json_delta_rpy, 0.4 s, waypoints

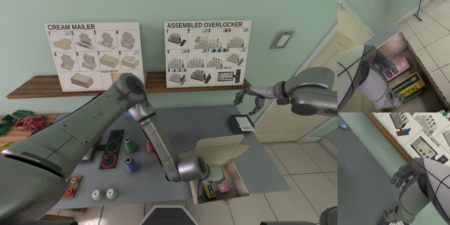R 547 -361 1053, 6 4 -100, 88 47 7, 60, tips 12 13 134, 25 89 135, 7 89 136, -11 90 131. L 286 -193 824, -1 0 -100, -20 98 0, 46, tips 14 -19 134, 25 -82 135, 7 -82 135, -11 -82 131. Base. Head 0 46. Camera 136 -3 1449, 69 0 -72, 0 -100 0

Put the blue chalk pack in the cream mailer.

{"right": {"position": {"x": -0.4, "y": 0.0, "z": 0.2}, "rotation": {"roll": 0.0, "pitch": -0.1, "yaw": 0.0}, "thumb": {"thumb_x": 0.3, "thumb_y": -0.2, "thumb_z": 0.0}, "index": {"index_x": 0.0, "index_y": 0.2, "index_z": 0.0}, "middle": {"middle_x": 0.0, "middle_y": -0.2, "middle_z": 0.0}, "ring": {"ring_x": 0.0, "ring_y": 0.2, "ring_z": 0.0}}, "left": {"position": {"x": 0.1, "y": -9.0, "z": 154.2}, "rotation": {"roll": 0.0, "pitch": -0.1, "yaw": 0.5}, "thumb": {"thumb_x": 0.0, "thumb_y": -0.1, "thumb_z": 0.4}, "index": {"index_x": 0.0, "index_y": -0.1, "index_z": 0.0}, "middle": {"middle_x": -0.1, "middle_y": 0.3, "middle_z": -0.1}, "ring": {"ring_x": 0.0, "ring_y": 0.3, "ring_z": 0.0}}, "base": {"forward": 0.0, "left": 0.1, "turn_left": 0.0}}
